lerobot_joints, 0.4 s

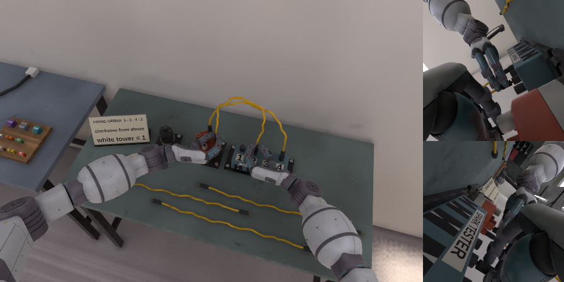R joints 55 42 -67 73 -3 37 -34, 818 -134 125, 91 42 2, -42 91 -2, 7, tips 21 45 153, 33 74 154, 8 70 155. L joints 51 35 -61 79 -5 27 -29, 811 34 141, 92 -39 0, 39 92 -10, 7, tips 20 -43 154, 34 -71 155, 8 -70 155. Torso joints 551. Camera 143 -172 1149, 53 17 -83, 29 -96 -2
{"right_j1.pos": 54.9, "right_j2.pos": 42.0, "right_j3.pos": -67.0, "right_j4.pos": 73.4, "right_j5.pos": -2.5, "right_j6.pos": 37.2, "right_j7.pos": -34.0, "right_grip.pos": 6, "right_thumb_x.pos": 20.8, "right_thumb_y.pos": 44.7, "right_thumb_z.pos": 153.3, "right_index_x.pos": 33.2, "right_index_y.pos": 73.9, "right_index_z.pos": 154.4, "right_middle_x.pos": 8.2, "right_middle_y.pos": 70.3, "right_middle_z.pos": 155.2, "left_j1.pos": 51.0, "left_j2.pos": 35.4, "left_j3.pos": -61.5, "left_j4.pos": 78.9, "left_j5.pos": -5.2, "left_j6.pos": 27.1, "left_j7.pos": -29.4, "left_grip.pos": 6, "left_thumb_x.pos": 19.9, "left_thumb_y.pos": -43.2, "left_thumb_z.pos": 153.7, "left_index_x.pos": 33.7, "left_index_y.pos": -71.0, "left_index_z.pos": 155.2, "left_middle_x.pos": 8.4, "left_middle_y.pos": -70.4, "left_middle_z.pos": 154.7, "t1.pos": 550.8}

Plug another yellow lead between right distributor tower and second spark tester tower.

{"right_j1.pos": 56.1, "right_j2.pos": 41.6, "right_j3.pos": -68.0, "right_j4.pos": 72.5, "right_j5.pos": -2.3, "right_j6.pos": 37.2, "right_j7.pos": -31.6, "right_grip.pos": 14, "right_thumb_x.pos": 21.1, "right_thumb_y.pos": 39.0, "right_thumb_z.pos": 153.1, "right_index_x.pos": 33.2, "right_index_y.pos": 75.9, "right_index_z.pos": 154.4, "right_middle_x.pos": 9.3, "right_middle_y.pos": 76.0, "right_middle_z.pos": 154.1, "left_j1.pos": 53.3, "left_j2.pos": 36.3, "left_j3.pos": -64.0, "left_j4.pos": 79.8, "left_j5.pos": -8.0, "left_j6.pos": 24.0, "left_j7.pos": -29.9, "left_grip.pos": 15, "left_thumb_x.pos": 21.5, "left_thumb_y.pos": -38.8, "left_thumb_z.pos": 153.4, "left_index_x.pos": 33.8, "left_index_y.pos": -77.5, "left_index_z.pos": 154.1, "left_middle_x.pos": 9.4, "left_middle_y.pos": -76.5, "left_middle_z.pos": 154.7, "t1.pos": 551.1}
